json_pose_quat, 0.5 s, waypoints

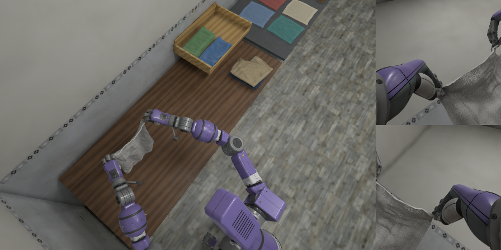R 794 -138 492, 74 30 -60, 55 23 80, 0, tips 15 44 124, 23 49 125, 7 47 125, -12 47 122. L 793 120 471, 75 -30 -59, -55 22 -80, 0, tips 17 -39 125, 23 -51 126, 6 -49 126, -12 -47 122. Base. Camera 312 146 1583, 24 -33 -91, -79 -61 2
{"right": {"position": [0.794, -0.138, 0.492], "rotation": [0.251, 0.498, 0.743, 0.370], "gripper": 0.000, "thumb": [0.015, 0.044, 0.124], "index": [0.023, 0.049, 0.125], "middle": [0.007, 0.047, 0.125], "ring": [-0.012, 0.047, 0.122]}, "left": {"position": [0.793, 0.120, 0.471], "rotation": [0.253, -0.500, 0.739, -0.373], "gripper": 0.000, "thumb": [0.017, -0.039, 0.125], "index": [0.023, -0.051, 0.126], "middle": [0.006, -0.049, 0.126], "ring": [-0.012, -0.047, 0.122]}, "base": [0.000, 0.000, 0.000]}

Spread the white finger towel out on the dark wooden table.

{"right": {"position": [0.797, -0.138, 0.490], "rotation": [0.253, 0.498, 0.742, 0.371], "thumb": [0.019, 0.072, 0.109], "index": [0.018, 0.029, 0.115], "middle": [0.005, 0.039, 0.120]}, "left": {"position": [0.796, 0.120, 0.467], "rotation": [0.254, -0.500, 0.738, -0.374], "thumb": [0.019, -0.072, 0.109], "index": [0.019, -0.030, 0.117], "middle": [0.005, -0.040, 0.121]}}
